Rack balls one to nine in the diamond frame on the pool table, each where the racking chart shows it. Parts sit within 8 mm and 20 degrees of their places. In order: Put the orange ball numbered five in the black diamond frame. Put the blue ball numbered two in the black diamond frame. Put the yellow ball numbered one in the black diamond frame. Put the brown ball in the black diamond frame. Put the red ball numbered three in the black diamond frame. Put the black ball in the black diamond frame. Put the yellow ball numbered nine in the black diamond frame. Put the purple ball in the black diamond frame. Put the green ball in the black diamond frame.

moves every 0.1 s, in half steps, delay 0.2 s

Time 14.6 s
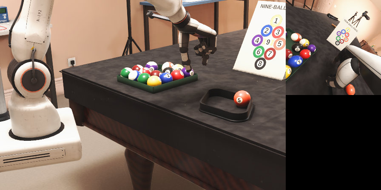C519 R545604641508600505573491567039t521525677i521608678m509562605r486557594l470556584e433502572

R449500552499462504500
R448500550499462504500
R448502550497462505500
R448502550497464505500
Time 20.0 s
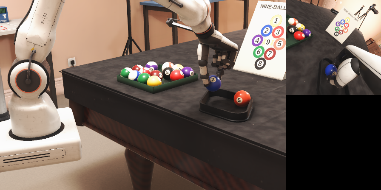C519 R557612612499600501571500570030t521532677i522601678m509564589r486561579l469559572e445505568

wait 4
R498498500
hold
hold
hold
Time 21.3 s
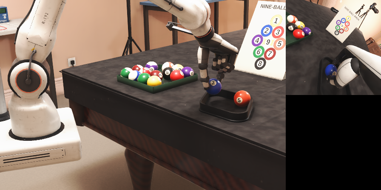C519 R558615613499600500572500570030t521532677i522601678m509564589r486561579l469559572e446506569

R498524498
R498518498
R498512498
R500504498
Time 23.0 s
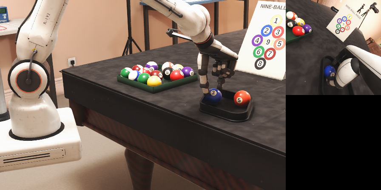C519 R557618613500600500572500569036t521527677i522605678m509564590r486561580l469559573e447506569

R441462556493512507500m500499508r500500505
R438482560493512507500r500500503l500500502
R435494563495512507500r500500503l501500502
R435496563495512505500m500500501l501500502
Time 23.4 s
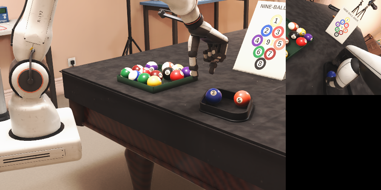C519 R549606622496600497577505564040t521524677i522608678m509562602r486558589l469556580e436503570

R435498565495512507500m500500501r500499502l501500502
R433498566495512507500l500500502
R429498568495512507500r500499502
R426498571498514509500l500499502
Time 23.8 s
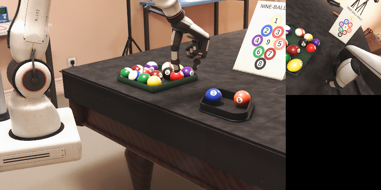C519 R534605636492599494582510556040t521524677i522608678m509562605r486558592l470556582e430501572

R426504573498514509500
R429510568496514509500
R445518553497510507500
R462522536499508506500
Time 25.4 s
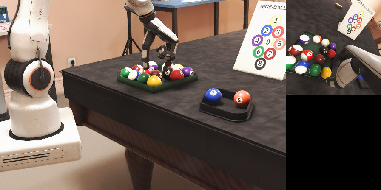C519 R509610660481598491589521541040t521524677i522608678m509562605r486557594l469555585e427502578

R500500498500500498500
R493512495504502489500
R484526493509502482500
R482538493508500486500
R489546494
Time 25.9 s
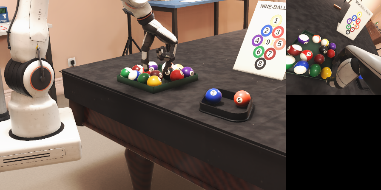C519 R509612660486599493590515540040t521524677i522608678m509562605r486557594l469555585e426501578

R495542495
R495530497
R498512498
hold
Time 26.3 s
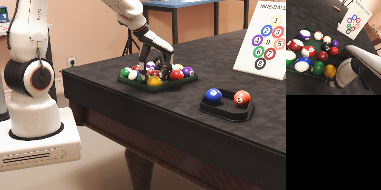C519 R507621659490599496591511541040t521524677i522608678m509562605r486557594l469555585e425501578

hold
Rt500504500i499498501
R500500498t500510500i499493501
Rt500512500i500489500
Rt500504499i500496499r500500499l501500499
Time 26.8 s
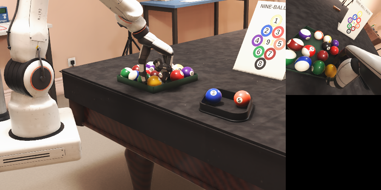C519 R507622659490599496591511541038t521526677i521608678m509562605r486557594l469555585e426501578

Rt501510498i502490498m500500497r500500497l501501497
Rt502520495i503481495m500499495r500500496l501501496
Rt502525494i503476494r500500496l501501496
R500496498m500500495r500500496l501501496
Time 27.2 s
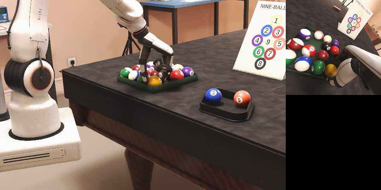C519 R507623659490599496591511541030t521531677i522603678m509562604r486557592l470556583e426501578

R500486498t502525494i502476494m500500495r500500496
R500472498r500500496l500501497
R501448496500502500500m500500496r499501496l500501497
R509430492500506500500m500500496r499501496l500501497
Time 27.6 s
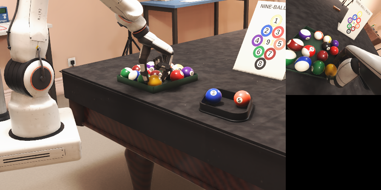C519 R507621659490599496591511541028t522532676i522602678m509561597r486557587l470557578e426501578

R529422480500516500500
R553430468500526500500m500501496r500501496l500501497
R573452456500530500500
R582474448498532500500
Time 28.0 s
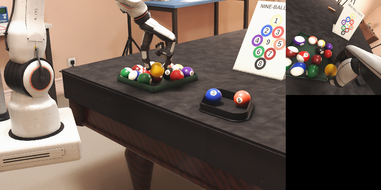C519 R511607656490599497594510533028t522532676i521602678m509561593r486558583l470558575e422500574

R587490443498532500500m500502498r500502498l500501499
R589496445498532498500
R589498445498532498500
R589498445500530498500
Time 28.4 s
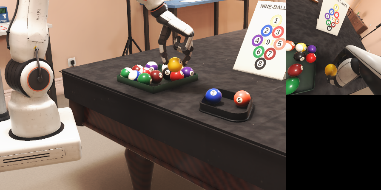C519 R529602646489599499599511510029t522532676i521602678m509563590r486559580l469559573e427501575

R589500443500530498500
R587504443498532498500
R584516448497532496500
R575528453497528496500
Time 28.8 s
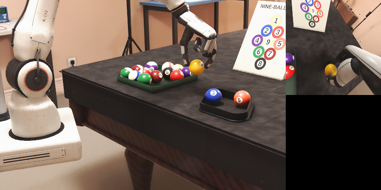C519 R549602634488599502598512487030t522532676i521602678m509564589r486560580l469560572e437504579

R551538466499522496500
R527538481499518496500
R509526492
R502512498498504498500
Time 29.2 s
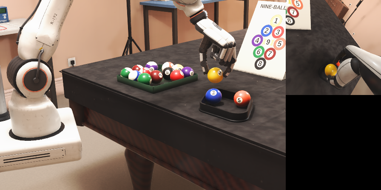C519 R562609626489599504594512468030t522532676i521602678m509564589r486560580l469560572e449510582

hold
hold
hold
hold
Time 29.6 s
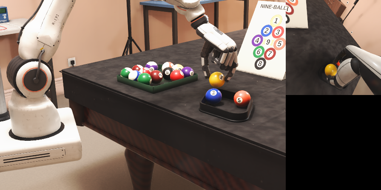C519 R563612626490599503593511465030t522532676i521602678m509564589r486560580l469560572e451511584

hold
R498498498
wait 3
R498508498
R496520499
R498530498
R500530498
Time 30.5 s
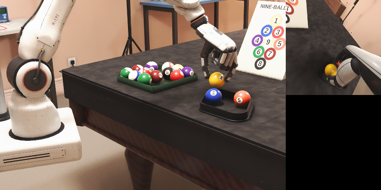C519 R563613626490599503593510465030t522532676i521602678m509564589r486560580l469560572e451511584

R497528496
R497522496
R498516498
R500510498
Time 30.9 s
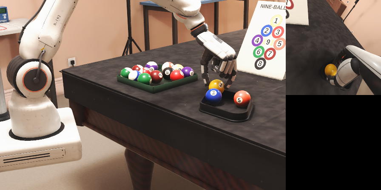C519 R563620626490599503593511465030t522532676i521602678m509564589r486560580l469560572e453512585

R500504498
hold
hold
hold
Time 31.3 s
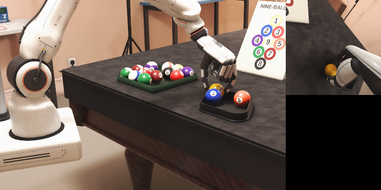C519 R563623626490599503593511465030t522532676i521602678m509564589r486560580l469560572e454513585

hold
R498498498t501513498i502488498
R498500498t500501500i500499500
Rt500499500i500501500
R498496498t500499500i500502500
R500486498t500498500i500502500
R498470498t500498500i500502500
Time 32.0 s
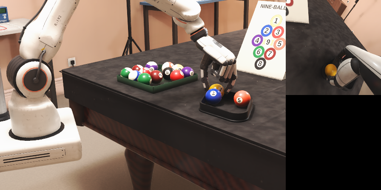C519 R563623626490599503593510465032t521530677i521604678m509564589r486560580l469560572e454513585

R493444503t500494500i500504500m500498506r500500504l501497503
R484426513500498498500t500495500i500503500m500497510r500498505l500498504
R464428535500496498500m500498512r500496506l501497508
R441446554500494498500m500500509r500498507l500499505
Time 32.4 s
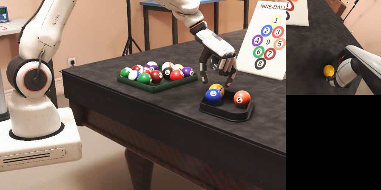C519 R562615627491599503593510465037t521527677i521607678m509563592r486560582l469558574e451511584

R425468569499494496500m500501506
R420484574497494496500m500500504r500500506l500500502
R419498576498492498500r500500503l501500502
R417500579500492498500r500500503l501500502
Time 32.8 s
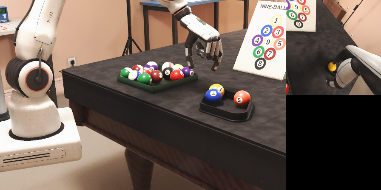C519 R549605639494600503595506469039t521525677i521608678m509562604r486557589l469556580e442507584

R419500576500494498500r500500502l501500502
R419500576500492498500l500500502
R419498576500492498500
R418500574500494498500l500499502
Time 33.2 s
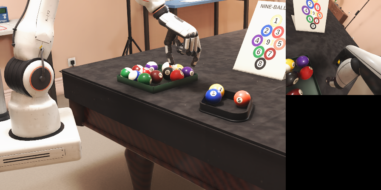C519 R532605656497600501596503474039t521524677i521608678m509561605r486557593l470556583e435506587

R422508572500494500500
R425516569500492500500
R444526551500494500500
R465532531500496500500
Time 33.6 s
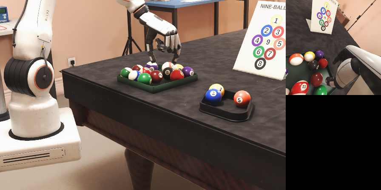C519 R515606672499600500598501479039t521524677i521608678m509561605r486557594l469555585e430506591

R486524513502498500500
R496512503
hold
hold
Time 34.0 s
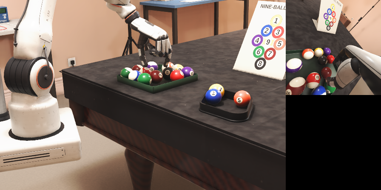C519 R508612679501600500598499481039t521524677i521608678m509561605r486557594l469555585e429507596

hold
hold
R498510500
R498524500
R500536500
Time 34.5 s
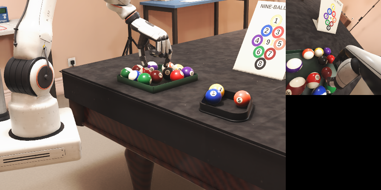C519 R509612679500600500598500481039t521524677i521608678m509561605r486557594l469555585e429507596

R500538498
R500534498
R500522498
R500510498
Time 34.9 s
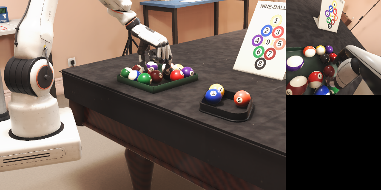C519 R508619679500600500598500481039t521524677i521608678m509561605r486557594l469555585e431509599

hold
hold
Rt500504500i500497500
R500500498t500509500i500492500
Rt500512500i500488500
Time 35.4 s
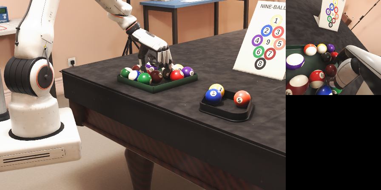C519 R509623679500600500598500481039t521524677i521608678m509561605r486557594l469555585e431510600

Rt500503500i500497500l501500499
Rt500509498i501491498m500500497r499501497l501501497
Rt502519496i503482496m500499495r500500496l501501496
Rt502524494i503477494r500500496
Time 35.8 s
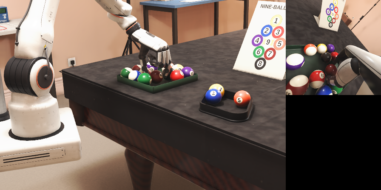C519 R509623679500600500598500481031t521530677i521603678m509561605r486557594l470555585e432510600

R497496496m500500495r500500496l501501496
R498486498t502526494i503475494m500500495r500500496
R500470498r500500496l501501497
R501448496m500500496r500501496l500501497
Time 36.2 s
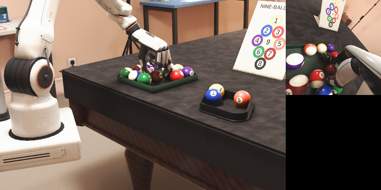C519 R508623679500600500598500481029t521532676i522602678m509561599r486557588l470557580e431510600

R504430491m500500496r500501496l500501497
R519422472500502500500
R537428448500504498500i502476494m500501497r499501496l500501497
R550454430500504498500
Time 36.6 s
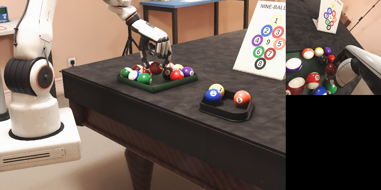C519 R510611678500600500598500481029t521531676i522602678m509561593r487558584l470558576e430508596

R558476420500504498500m500502498r499502498l500501497
R561490415498504498500
R561494415497504496500m500502498r500502499
R560498418499504496500
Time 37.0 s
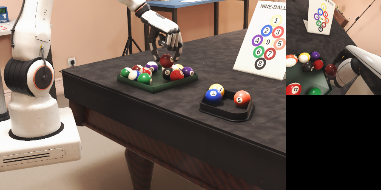C519 R521603663501600500598499478029t521531676i521602678m509563591r486559580l469559573e429504587

R559498416499506496500
R561496415499506494500
R561498415499504494500
R561498415499504496500
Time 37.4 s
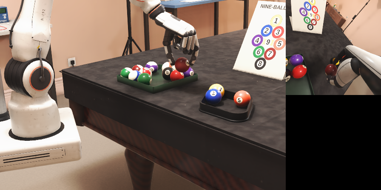C519 R535603645503600499597497475030t521531676i521602678m509564589r486560580l469559572e430503581

R560496418499506496500
R560496418497506494500
R559496416497504494500
R561496415499504494500
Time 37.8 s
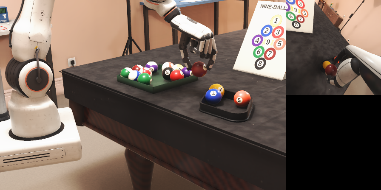C519 R548603627505600499596495472030t521531676i521602678m509564589r486560580l469559572e432503577

R561498415499506496500
R561500415499506496500
R560502418497504494500
R557512422497504494500
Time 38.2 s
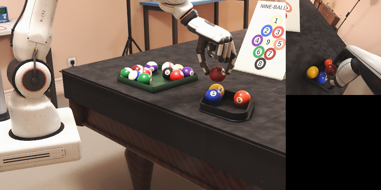C519 R562603608506600498595494469030t521531676i521602678m509564589r486560580l469559572e437503575

R552526429499506494500
R535536451
R518536474
R506526491497502496500
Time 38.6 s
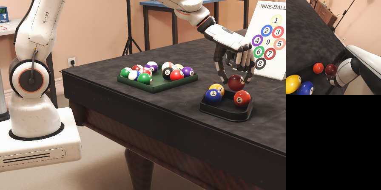C519 R574607592508600497594491466030t521532676i521602678m509564589r486560580l469559572e444506573

R502510498
R498502502
hold
hold
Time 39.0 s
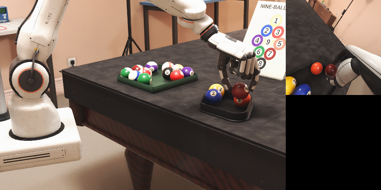C519 R576612590509599496593490465030t521531676i521602678m509564589r486560580l469559572e447507573

hold
R498508500
R496520503
R496530501
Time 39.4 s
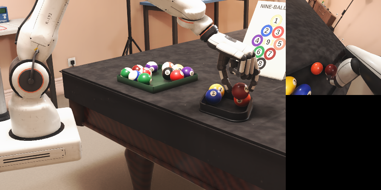C519 R576612591510599496593490465030t521532676i521602678m509564589r486560580l469559572e448507573

R498532498
R498530498
R498524498
R498516498
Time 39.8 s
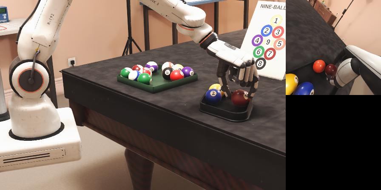C519 R576620591510599496593490465030t521531676i521602678m509564589r486560580l469559572e450508574

R500510498
R500504500
hold
hold
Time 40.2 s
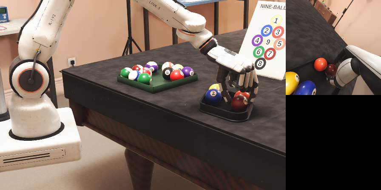C519 R576623591510599496593490465030t521531676i521602678m509564589r486560580l469559572e452509574

hold
R498500498t501513498i502488498
Rt501500500i500499500
Rt500499500i500501500
R498496498t500499500i500502500
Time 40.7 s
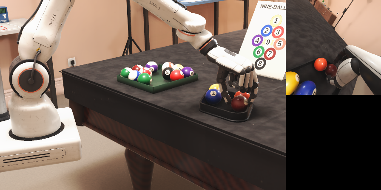C519 R576624591510599496593490465031t521531677i521602678m509564589r486560580l469559572e452510575

R498486498t500499500i500502500
R498470500t500498500i500502500
R497446505t500495500i500504500m500498506r500500504l500498505
R490428514500498500500i500503500m500499508r500498505l500498504
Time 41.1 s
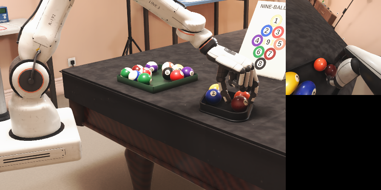C519 R576622591510599496593490465034t522529677i521605678m509564589r486560580l469559572e452509574

R475428539500494500500m500499508r500496506l501497508
R462442566500492502500m500500509r500498507l501499505
R453466584500492502500m500499508
R448484593500492500500r500500506l500500502
